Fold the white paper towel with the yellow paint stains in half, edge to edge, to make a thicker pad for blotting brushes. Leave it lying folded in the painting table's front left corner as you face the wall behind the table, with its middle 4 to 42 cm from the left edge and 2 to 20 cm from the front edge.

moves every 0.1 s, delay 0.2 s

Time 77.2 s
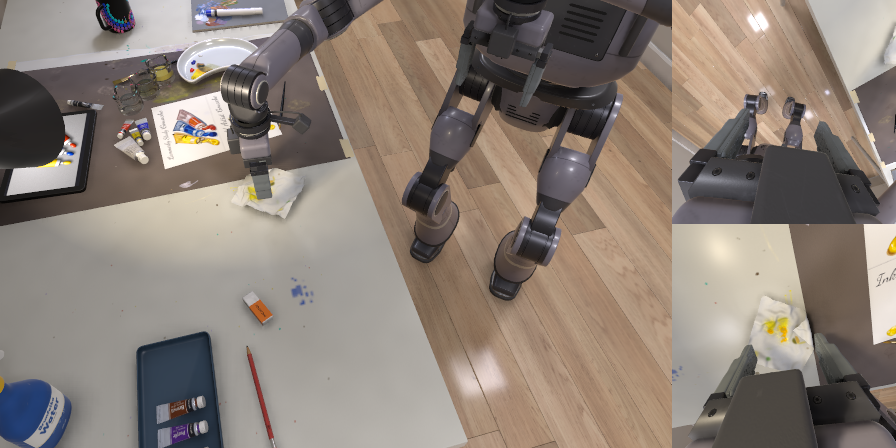C553 R469680415500600502480498598084e501632478 L567625410500600500414500551094e635585391

hold
hold
R499502499500498500460
R498504499500496500460
R499505500500497500460
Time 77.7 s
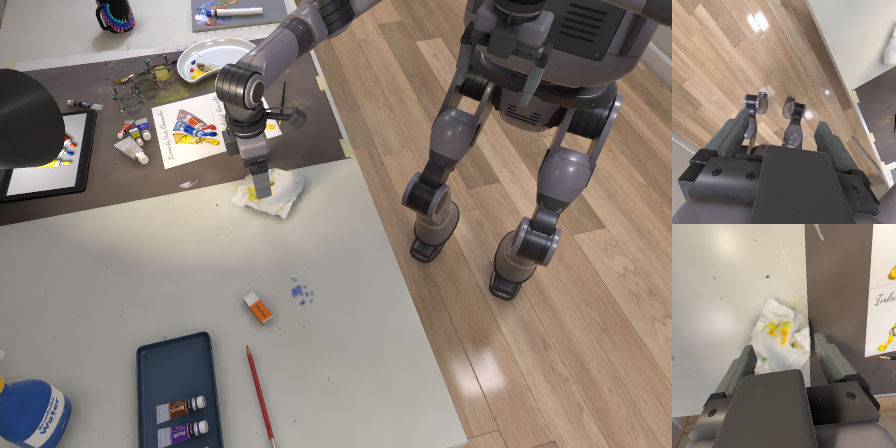C553 R467680415500600502469498595084e501630477 L567625410500600500414500551094e635585391

R500506500
R500506500
R500507500500500500460
R500508500499500500460
R500510500499500500460
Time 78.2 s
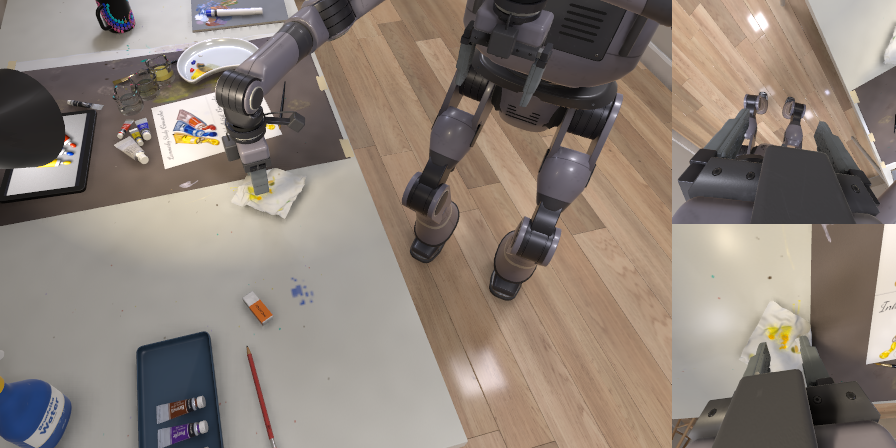C553 R467683414500600502465498594044e502631476 L567625410500600500414500551094e635585391

R500511500500500500460
R500512500501500500477
R500511500
R500509500
R500505500
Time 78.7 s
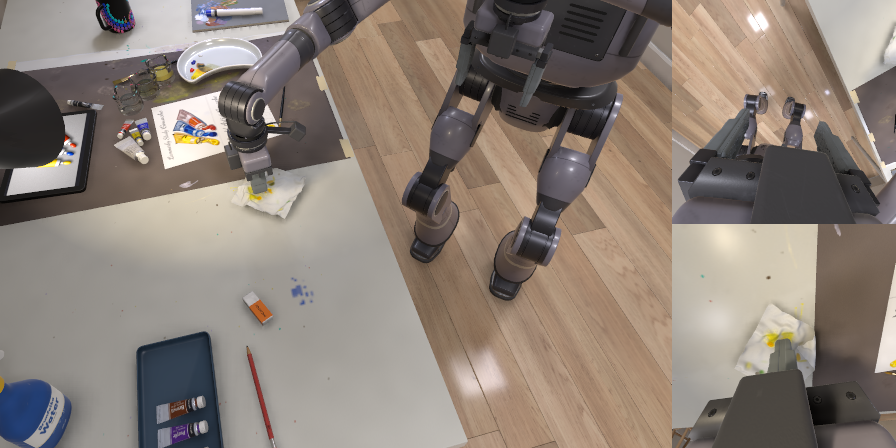C553 R467689414500600502465498594000e503633476 L567625410500600500414500551094e635585391

hold
hold
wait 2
R500502500500500500540 L497510498501496506464
R500503500500500500540 L495519496502492513500
R501502500500500500540 L495523494502491515500
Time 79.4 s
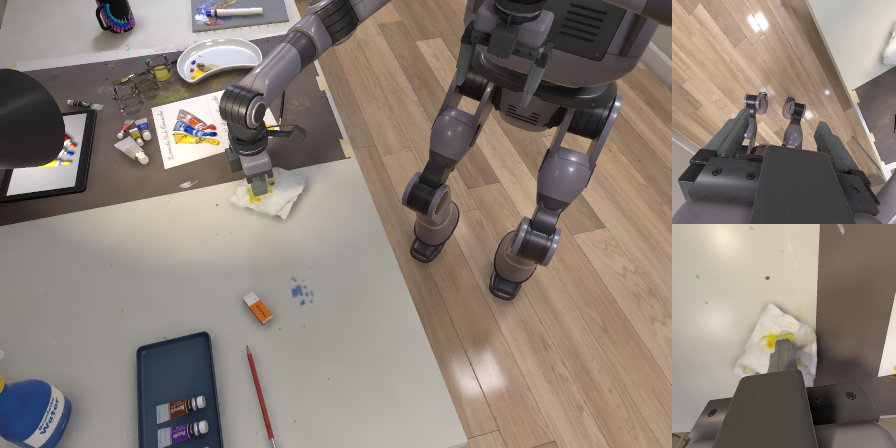C553 R467690414499600502465498594000e503634476 L567625410498600500414498550094e635585391

R500502500500500500540 L494522495502491515500
R500502500500500500540 L494521495502491515500
R501502500500500500540 L495521494502491515500
R501502501500500500536 L495522494502491515500
R501502500 L495521495502491515500
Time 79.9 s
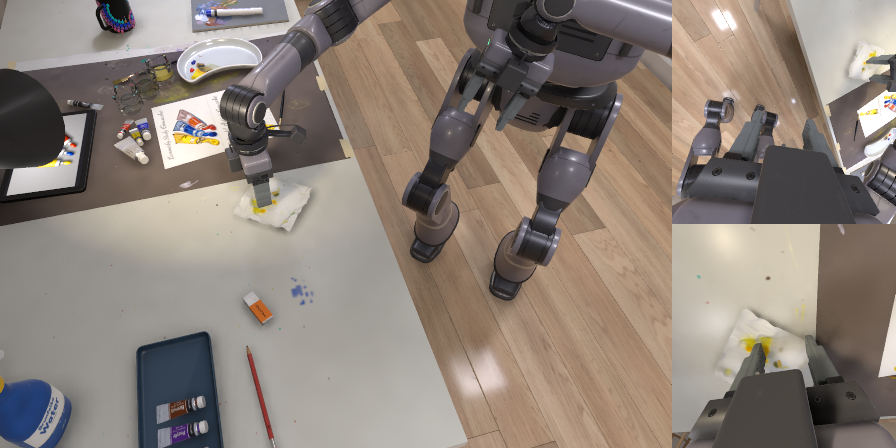C553 R467690414499600502465498594072e503634476 L564637407470596501410472534058e646594383

R506502498501498500500 L495520495502491515500
R512502496501496500500 L495521494502491515500
R517501493501494500500e500500501 L495521494502491515500
R521501492501492500500e501502499 L495520494502491515500
R525501490501490500500e504505498 L495519494502491515500
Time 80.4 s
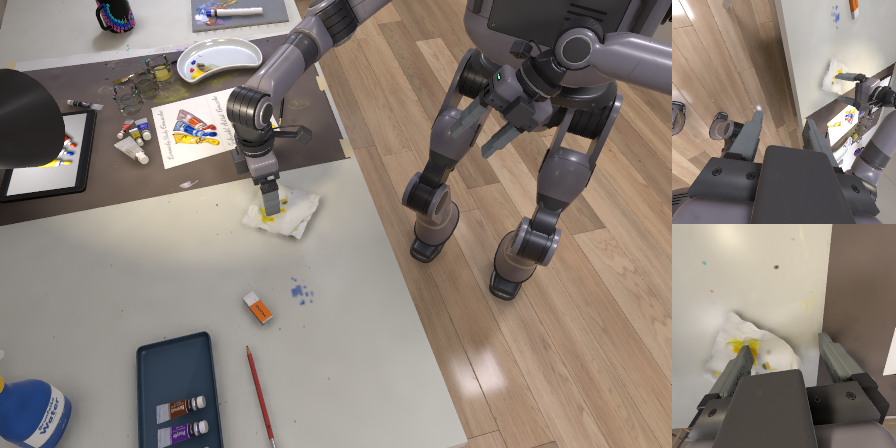C553 R470690413499600501461498592094e503635476 L561649404445583497418446517058e657605378

R529501488501489500500e505505496 L496519494502491515500
R530501488501489500500 L496520494502492515500
R531501487501489500500 L496519494502491516500
R530501487501489500500 L496517494502491515500
R529501488501489500500 L496515494501491514500
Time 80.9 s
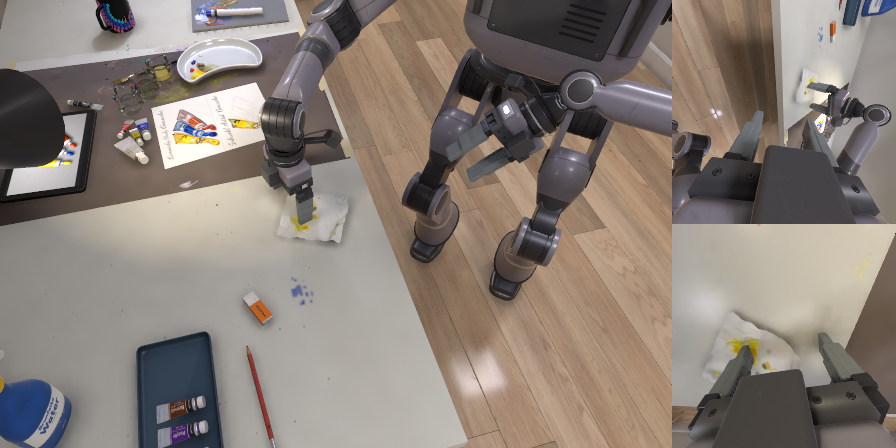C553 R487690406498600502443498582094e505637474 L558661401423562489437422500058e667624378

R522501491500492500500 L496511495501493511500
R514501494500495500500 L498506497501496508500
R510501496500496500500 L497503499500498506500
R509501496501496501500 L493501506500499506500e501536516
R509501496501496501500 L492499506500499506500e502561533
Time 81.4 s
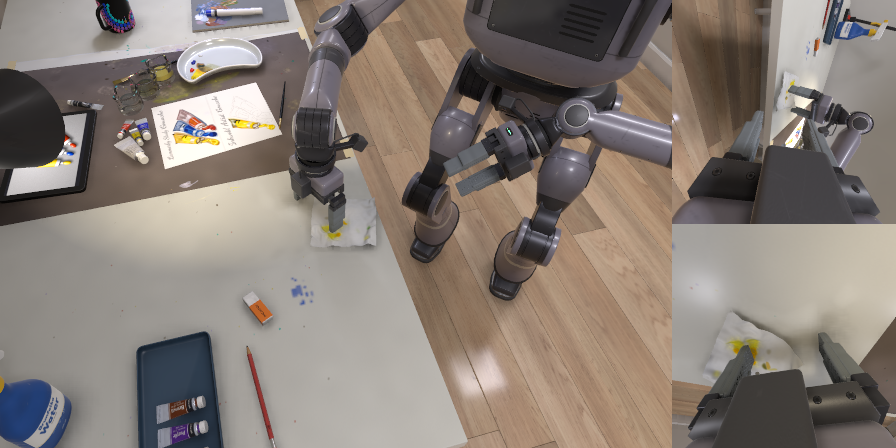C553 R497690401498600502432497574094e508638472 L557666399414548482452412492058e670637381

R510501496500497500500 L500505496500496504500e507571548
R510501496500497500500 L501510492500496504500e504571562
R509501496501497500500 L500515493499498505500e498562570
R508501496501496500500 L498517494499499505500e497543560
R508501497500496500500 L497517495499499505500e498524541
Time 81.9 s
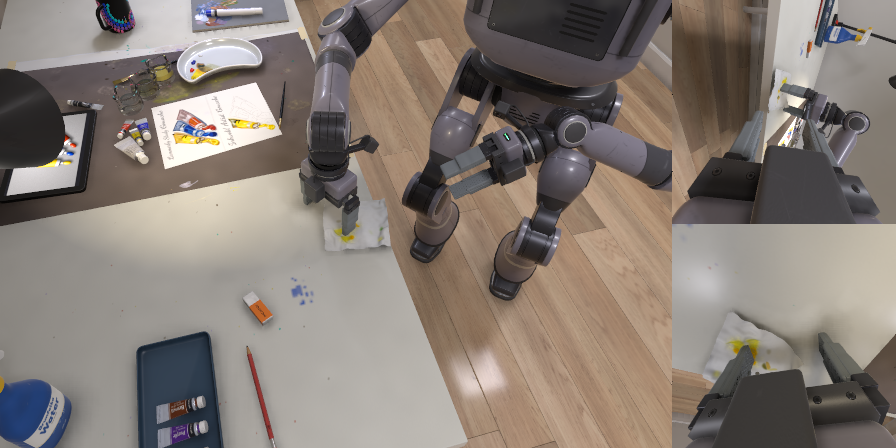C553 R502690399498600502428497569094e510639470 L555669399411540479461408491058e672667401

R509501497500497500500 L495515497498499505500e499514527
R509501496501497501500 L495514497498499505500e500510521
R511501495501496501500 L493519497498500508500e500509522
R515501494500494500500 L488529497497501512500e498509526
R517501493500494500500 L485533497496500514500e495507521
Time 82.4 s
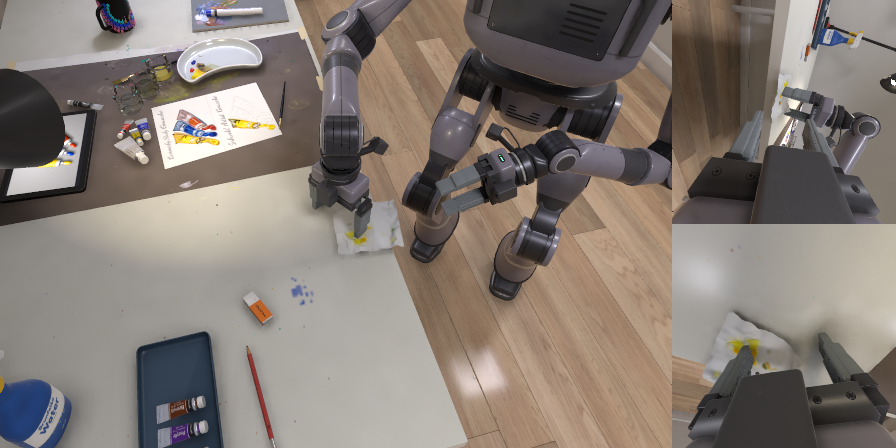C553 R508690396497600502423496563094e512639467 L552679396407528477472404493058e671682425

R515501493501494500500 L487529497497499513500e494502508
R510501495501496501500 L491520498498500510500e495499498
R505501498 L496509498e498499496
Le500500499
hold
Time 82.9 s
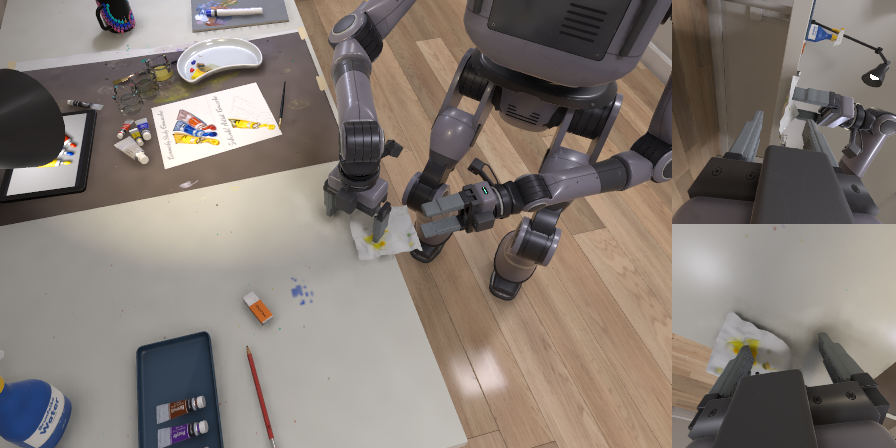C553 R514690393497600502418496557094e515639464 L547692395403509476491400498058e669683430

L500500500500500500500
hold
hold
R500501501 L488500497
R501501501 L477501494
R501501501 L472501492
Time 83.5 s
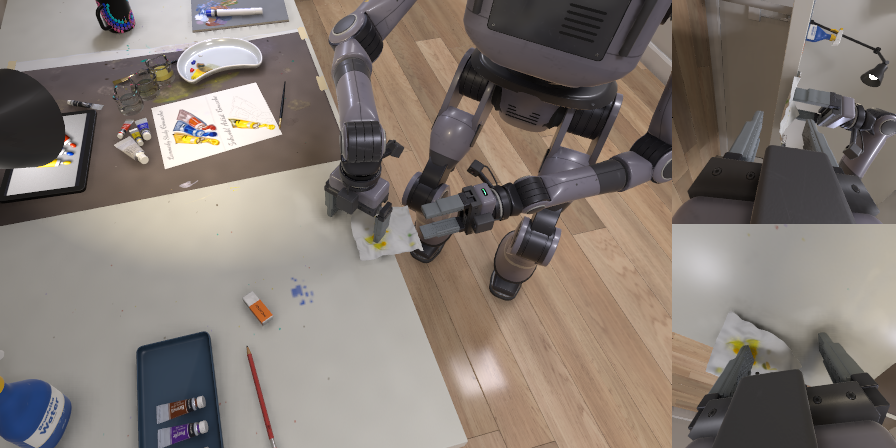C553 R514690393497600502418496557094e515639464 L546692394403509476491400498058e669683429

R502501501 L473501492
L476501493
L481501495
L490500497
hold
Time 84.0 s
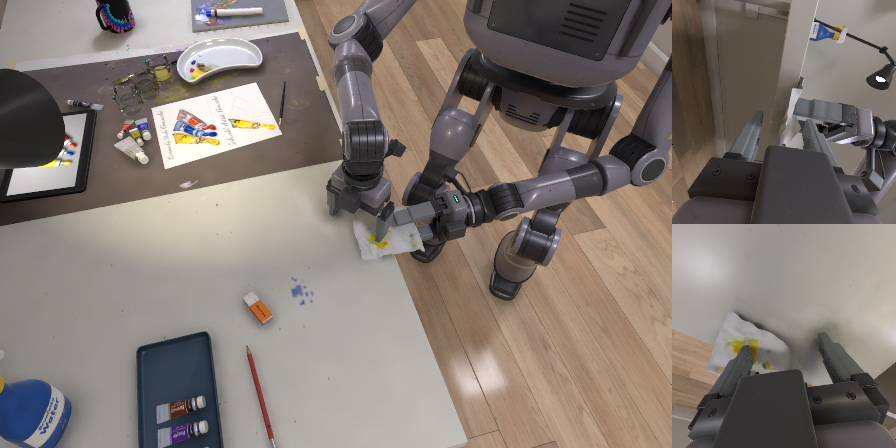C553 R515690394497600502418496557094e515639465 L532692391403509476492400498058e655680424

hold
hold
hold
hold
hold
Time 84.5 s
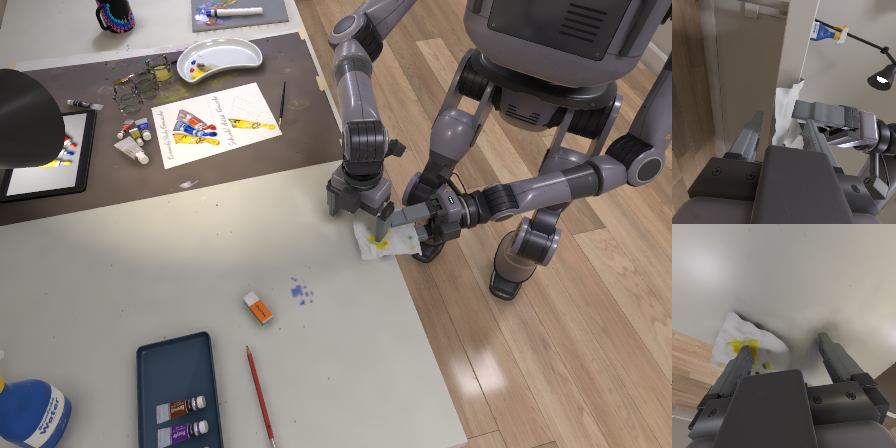C553 R515690394497600502418496557094e515639465 L531692390403509476491400498058e652679424

hold
L498499498500500500460
L497498497500500500460
L497496496500500500460
L497494496
hold
R500501500500499500500 L499500499500500500472
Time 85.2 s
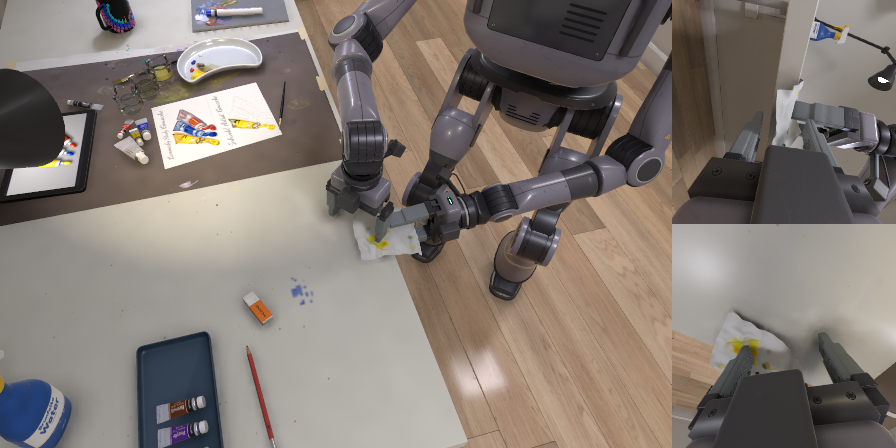C553 R515690393497600502418496557094e515639465 L530691389403508476492400498043e652678423

hold
hold
hold
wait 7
R498487500501500500474
R497474500
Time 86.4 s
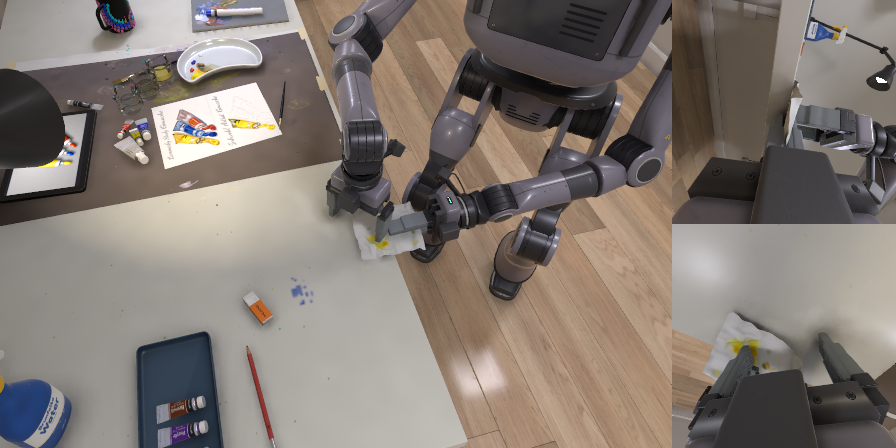C553 R515690394497600502418497556094e515639465 L529691389403509476492400498006e651678422

R499479499
hold
R500500500
hold
R500499500
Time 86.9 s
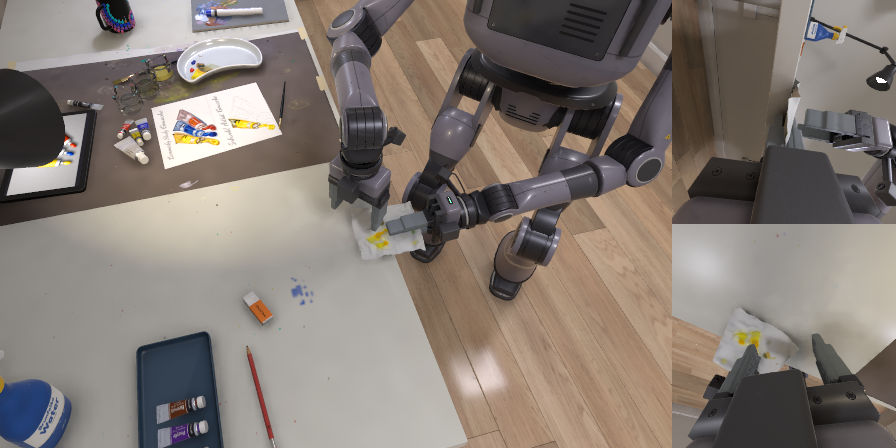C553 R514683393497600503418496556068e514636464 L529691389403509476491400498006e651678422

R497490498 L508500502e509502500
R494476495 L519499505e521506503
R495476494499505500500 L529499508500500499500e530509506
R497488496499511500500 L534500509e534509508
R498498496500515500500 L530502507501500497500e530506507
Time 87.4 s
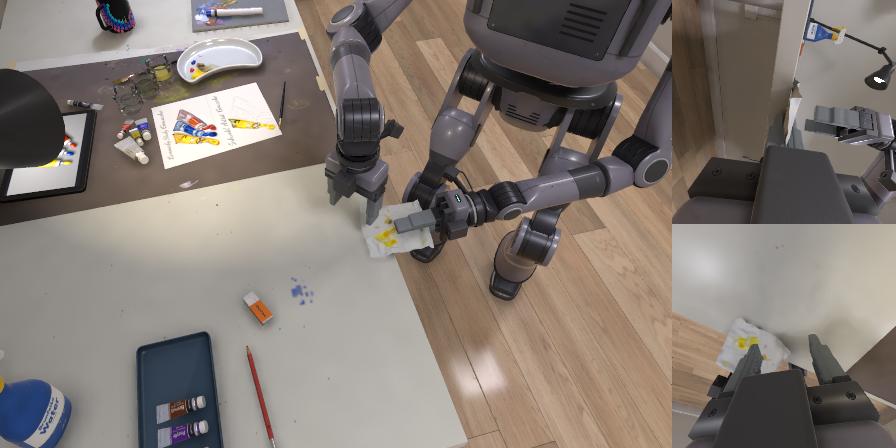C553 R513675392497600502419497559068e514632462 L537691391403510476491400498006e659681424

R497499495500516499500 L523505506502500493500e522503505
R497499495499516499500 L514508504503500489500
R497500495499515500500 L506511501504500486500
R497501494499515500500 L501512499505500483500
R496501493499516500500 L498511499505500483500
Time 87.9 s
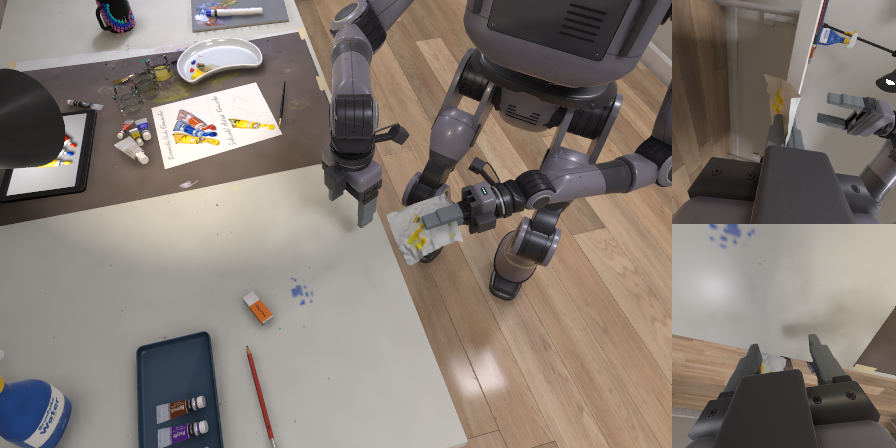C553 R511674390499600502438498578068e516631460 L548693393406523476478403495006e669682426

R496501494500516499500 L496511499504500484500
R497501494500515499500 L494511499504500484500
R497501494499515500500 L485508496503500489500
R497501494499515500500 L472503493501500495500
R497501495499511500500 L470493493500500499500
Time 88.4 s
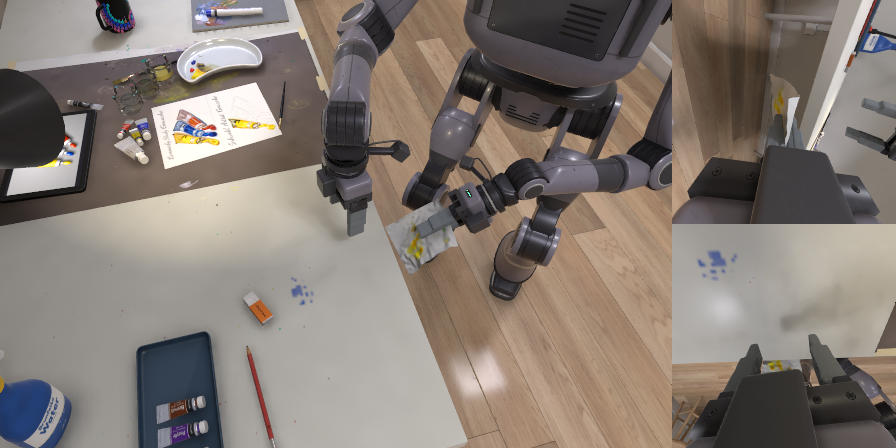C553 R509675386500600501466499594068e520629457 L544699392417552479450415487006e659679421

L475481494499500502500
L481473495499500504500
L484469495499500505500
L479477494498500506500
L469489492498500508500
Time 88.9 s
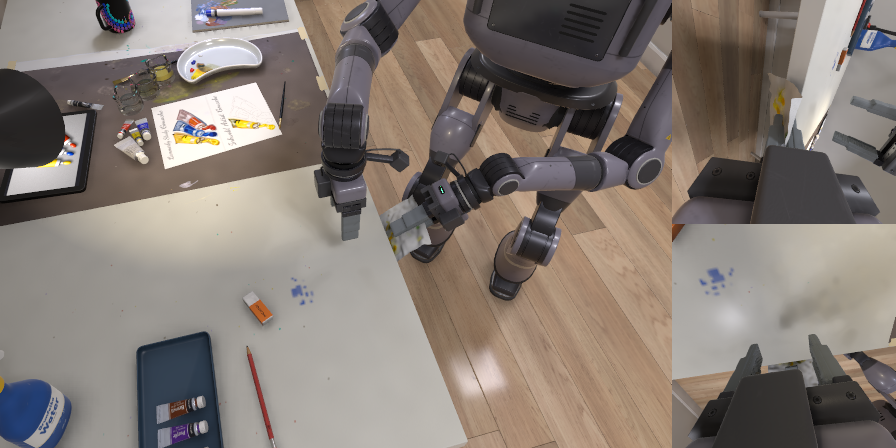C553 R508675385500600500475500597068e521628456 L532691389416550479452413488006e648675418

R500500500 L464498491498500509500
L464500491497500509500
L468500492497500508500
L474501494498500506500e475484502
L484501495499500504500e483489503
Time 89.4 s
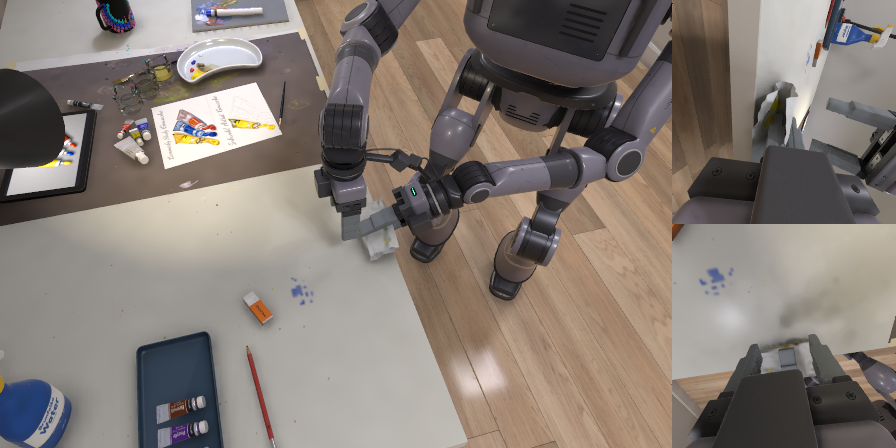C553 R508675385500600500475500597068e521628456 L513686385409534477467406492006e632667417

L494500498e493496502
hold
hold
hold
hold
hold
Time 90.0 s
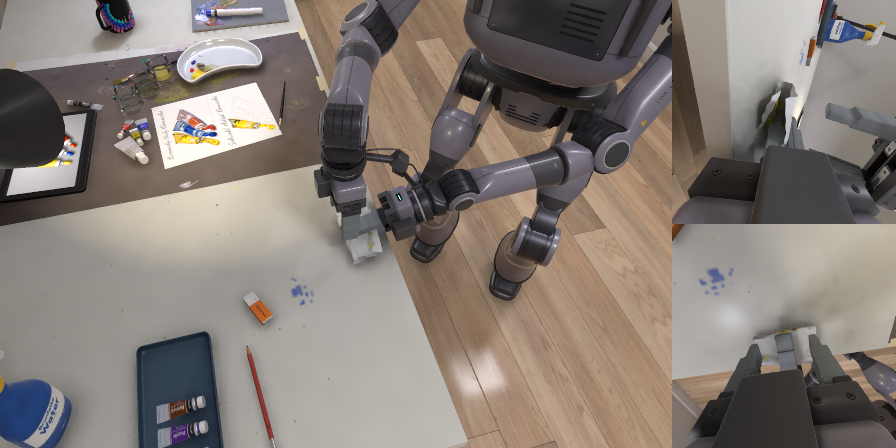C553 R508675385500600500475500597068e521628456 L509687383408531477470405493006e628664418

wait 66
R501507500 L500499500500500500510
R501514500500499500500 L500498500
R501518500500498500500 L500497500
R501517500500498500500 L500498500
R501517500 L500499500
R499516499
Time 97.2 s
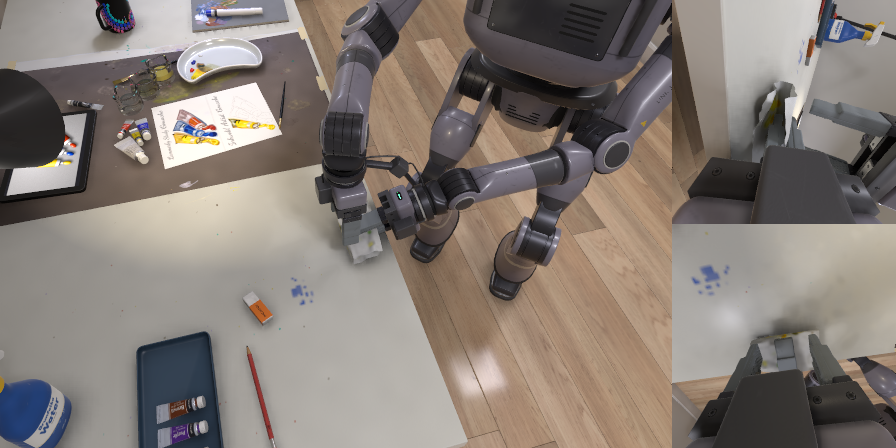C553 R509681385500600500473500596068e522631456 L509686384408531477470405493016e628664418

R496513499
R494510498
R493509498
R494510498
R496506499
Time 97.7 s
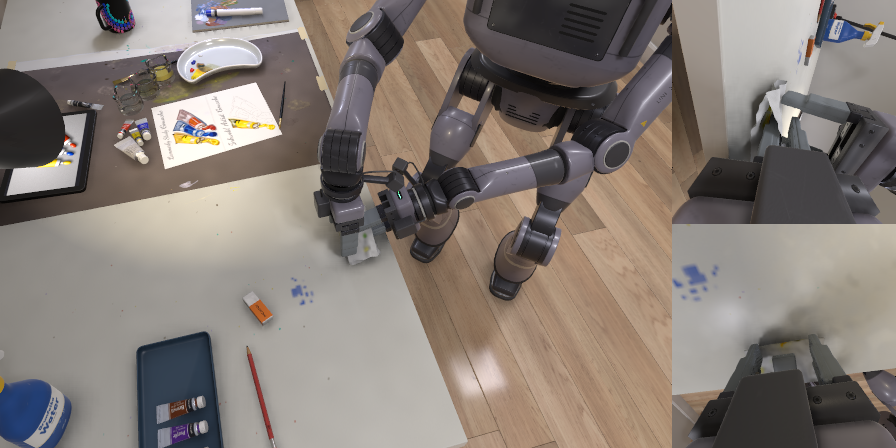C553 R507688384500600500473500596068e524632455 L509685384408531477470405493016e628664418

L502500500
L510499502
L521498505
L531498507
L537497510
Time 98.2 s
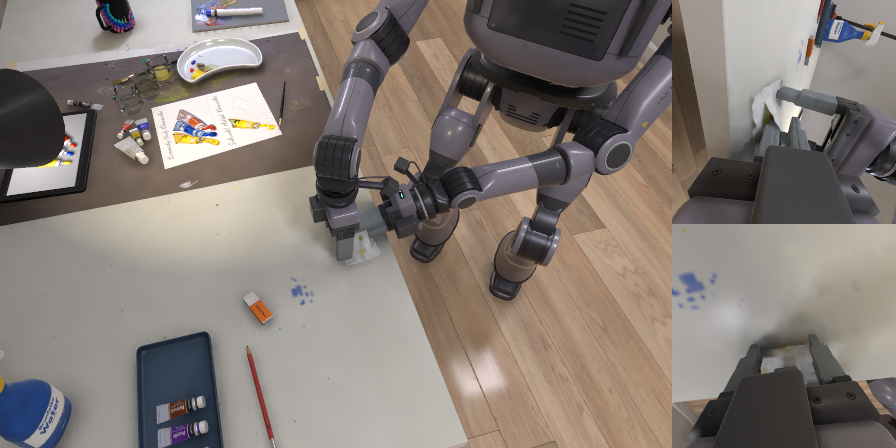C553 R506690384500600500473500596068e526630453 L511685384408531477470405493016e630666418

L540495511
R500500500 L541493510
R500493500 L542492510
R500484500 L540492511
R501479500 L535492510
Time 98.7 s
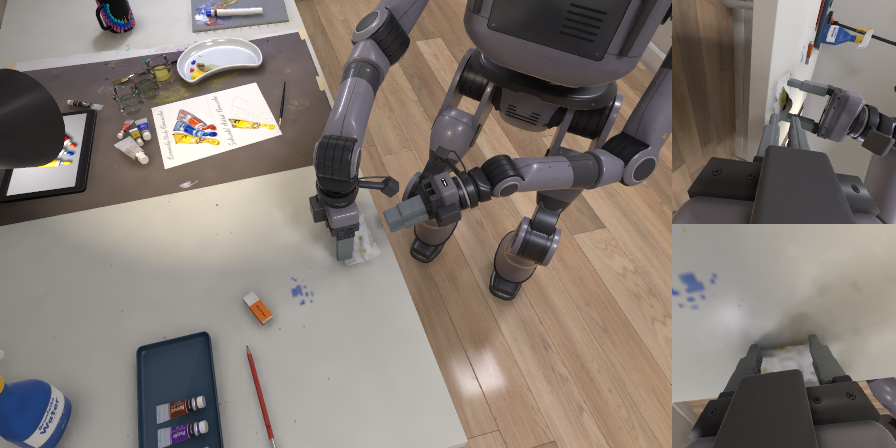C553 R506690384500600500473500596068e525631454 L533682389408531477470405493016e654679423

R501480501 L528494507
R500488501 L516497504
hold
hold
hold
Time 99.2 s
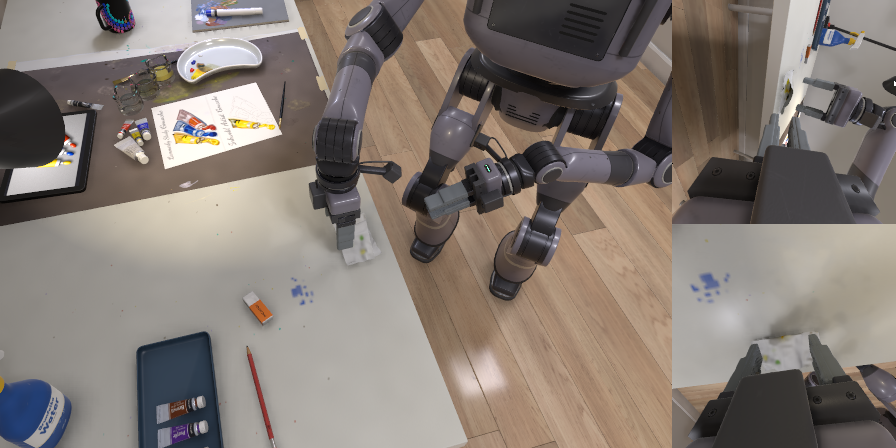C553 R506681384500600500473500596068e523629455 L548679393408531477470405493016e665682425

R505501499500500500460
R508501499500501500460
R509502500500502500460
R509502501500503500460e497502502
R509502500e498501501
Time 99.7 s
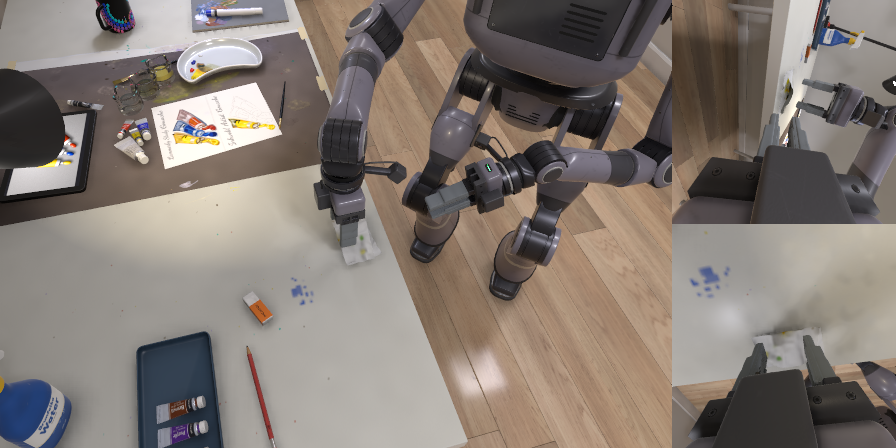C553 R509682384500600500474500597028e523630455 L548679393408531477470405493016e665682424

R508501499500502500500
R508501500
R507501500500502500500
R504505500
R501508500
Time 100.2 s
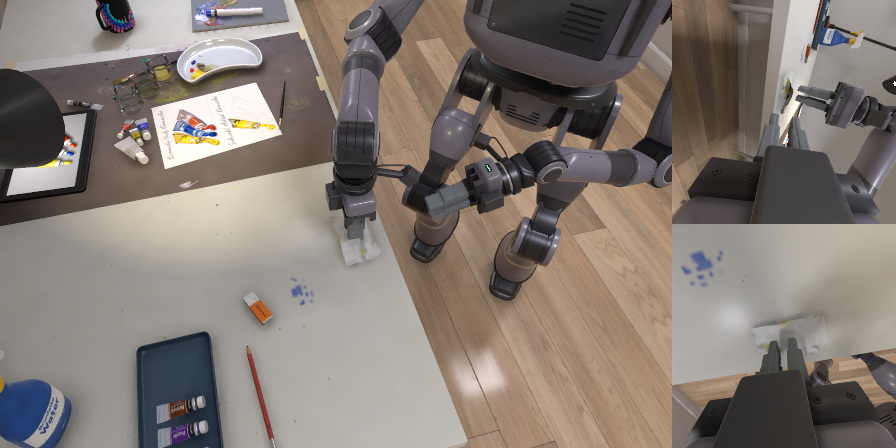C553 R513682384500600500478500598014e522632456 L548679393408531477470405493016e665681424

R501509501500497499500
R502509502500493500500
R501509503500491500500
R501508503500491500500
R501507503500493500500
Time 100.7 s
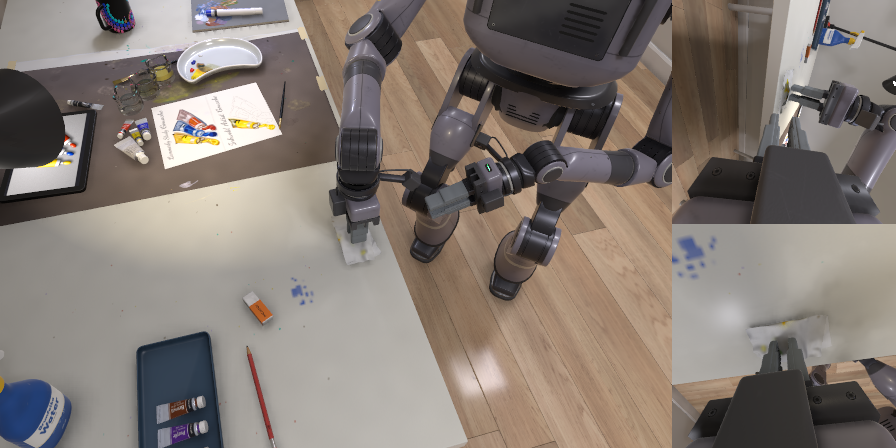C553 R514687385500600500470500595014e523634456 L548679393408531477470405493016e665681424

R501506502500494500500
R500505501
R500504500
hold
R500500500
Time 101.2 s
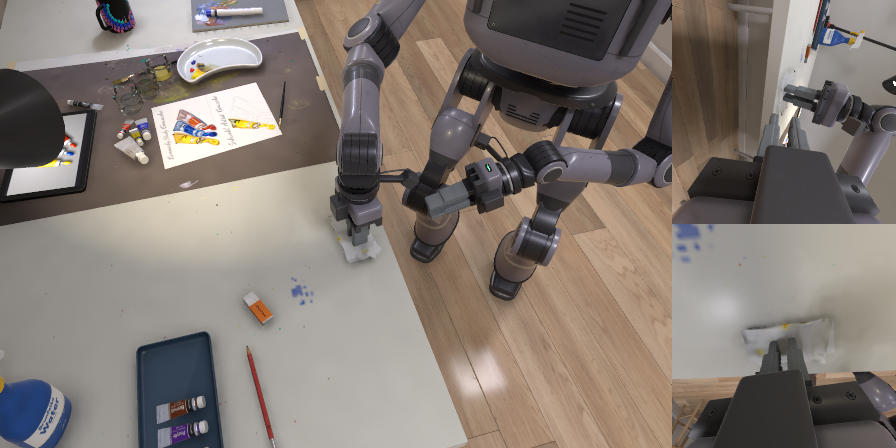C553 R515690385500600500462500593014e522636457 L548679393408531477470405493016e665681424

R500492500
R500482500
R500476499
R500477500
R500486500
